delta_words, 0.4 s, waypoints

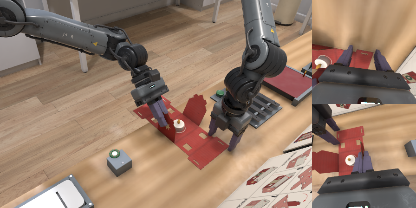R 49 554 551, 47 70 -54, -75 0 -66, 5. L 225 598 529, -2 100 3, 67 3 -75, 64. Base. Camera 1411, 3 66 75, 100 -4 0

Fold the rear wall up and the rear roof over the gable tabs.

R down 1 tipaway 0 close 4 L left 5 away 4 tipaway 0 open 1 B500500500
